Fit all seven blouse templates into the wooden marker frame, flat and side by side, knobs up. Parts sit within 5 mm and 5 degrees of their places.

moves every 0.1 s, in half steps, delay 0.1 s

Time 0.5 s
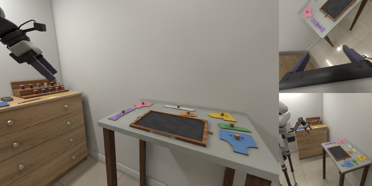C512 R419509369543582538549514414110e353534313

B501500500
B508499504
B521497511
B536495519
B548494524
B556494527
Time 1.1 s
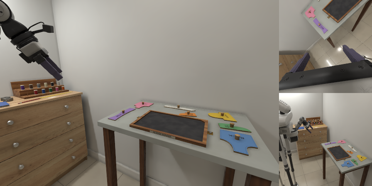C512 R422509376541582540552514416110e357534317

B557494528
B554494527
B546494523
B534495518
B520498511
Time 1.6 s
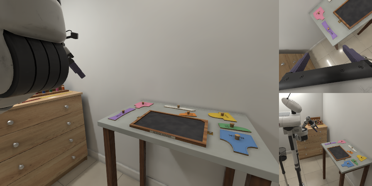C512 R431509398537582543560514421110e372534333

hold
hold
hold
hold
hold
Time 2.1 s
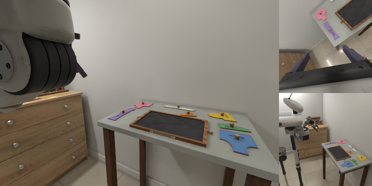C512 R431509400536582544561514422110e374534336

hold
hold
R520506507500502500460e496490499
R543514516498506499460e490476500
R563522526498510499460e483458503
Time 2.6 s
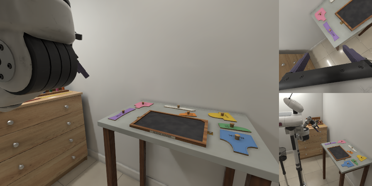C512 R434510401537582543560514422110e374533336

R578526532498512499500e483446513
R590530535498514499460e501462540
R599532537498516499460
R602534539498516499461
R602534539497516498500
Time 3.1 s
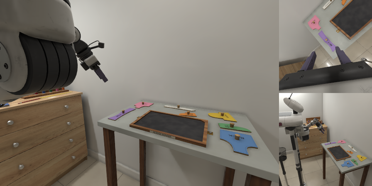C512 R457518410542583536550512414058e373523344

R602534539497516498500
R602534539498516499500
R602534539498516499500
R602534539498516499500
R602534539498514499500
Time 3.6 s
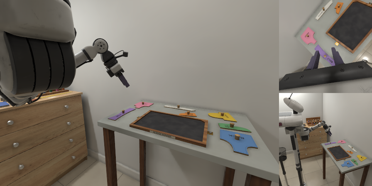C512 R485527421548584526537508407040e386522366

R602534539498514499500
R602534539498516499500
R601534538498516499500
R601534538498516499500
R601532538498516499500
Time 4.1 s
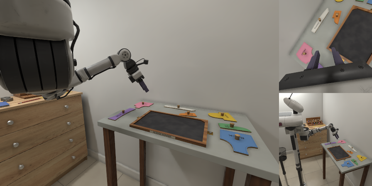C512 R512536432552584517523505403040e405522383

R601534538498514499500
R601534538497514500500
R602534539497516500500
R602534539498516499500e603498528
R601532538498514499500e608498521
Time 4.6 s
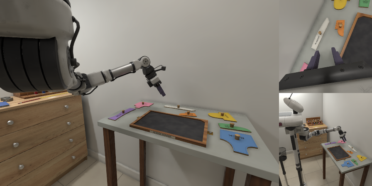C512 R540545442553584506508502400040e430520395

R596528537500514500500
R587520533500514500500
R572514527500510500500
R552518520500506500500
R535522513500506500500
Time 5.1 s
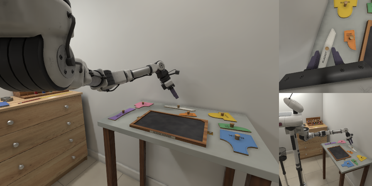C512 R562552451554584498496500400040e458516398

R519520508
R508512503
R500506500
hold
hold
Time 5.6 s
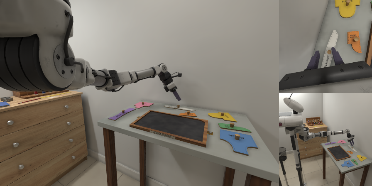C512 R566555452554584497494500400040e464516398

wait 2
R500518493498500499500
R501536488496500499500
R500546490
R500546493
R501536496
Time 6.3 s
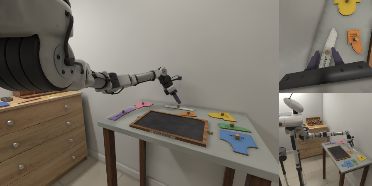C512 R566562450554584495494498400040e464520397

R501522498
R500510500
hold
hold
R500500500500500500460
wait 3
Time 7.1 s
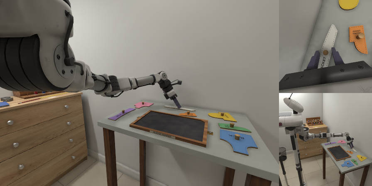C512 R566567450554584495494498400040e464523396

hold
hold
hold
hold
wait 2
R500476500
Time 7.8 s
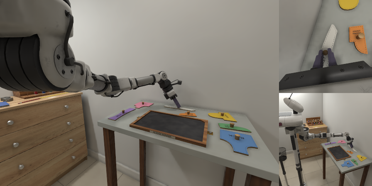C512 R566567450554584495494498400016e464523396

R500450497500498500500
R499444487500492500500
R502452477500486500500
R503462465500478500500
R503470455498472499500
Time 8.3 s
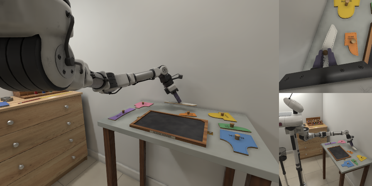C512 R566557447554584499500498400016e460519398

R501482447498468499500
R500490441500466500500e470512498
R502494440500464500500
R500498441500462500500
R500500441498464499500
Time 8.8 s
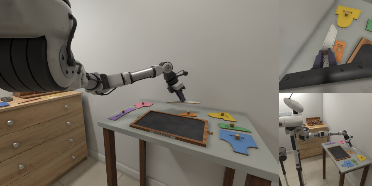C512 R566552433552584516531499405016e451520398

R500500441498464499500
R500502441499464502500
R500502438499462502500
R500500438500462500500
R500500438500464500500
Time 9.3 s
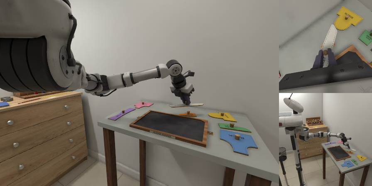C512 R566552417543584533562499422016e452522397

R499500440500464500500
R497500439499462502500
R497500439499462502500
R500500438500464500500e552490496
R498500437500464500500e554466500
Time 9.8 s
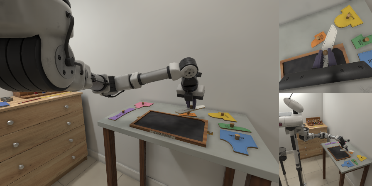C512 R565552400528584545585499448016e464522396

R497502439499462502500e556450501
R497502439497462500500e558446498
R498504437497464500500e559448493
R498508444499468502500e554460490
R498512454500474500500e545470488
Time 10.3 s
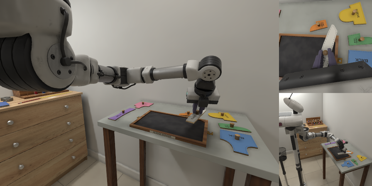C512 R564552383511585552598499480016e479511396

R499518467500480500500e534476490
R498522479500486500500e521472495
R498526489e512474497
R501526496e506476499
R501522498497500500500e502474501
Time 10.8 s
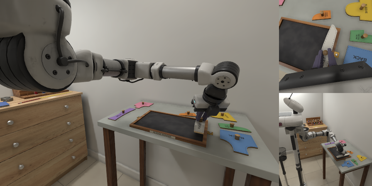C512 R564557375502584554600500497016e488503393

R500516500e503480500
hold
hold
hold
hold
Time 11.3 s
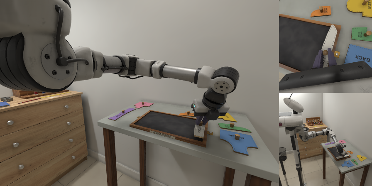C512 R564561375502585553600500497016e488499393

hold
R496508505e500492500
R493518507503500500500e499490502
R495516504e500490500
R499512502500500500500e504484498
R500508500
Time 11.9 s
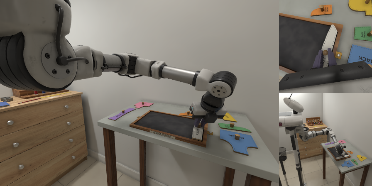C512 R563564376502584554600500497016e488497393

R500508500
R503506500
R504504498
hold
R501502498
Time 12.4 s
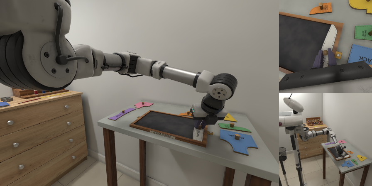C512 R563566375501584554600500497016e489497393

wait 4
R500500500500500500510
R500500500500500500509
hold
hold
hold
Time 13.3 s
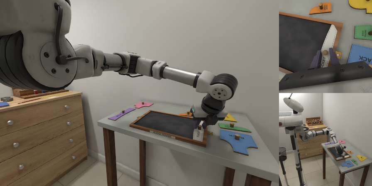C512 R563566375502584554600500497025e489497393

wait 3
R500474500
R503448500
R516448502500498500500
R533462506500494500515
R553474509500490500500
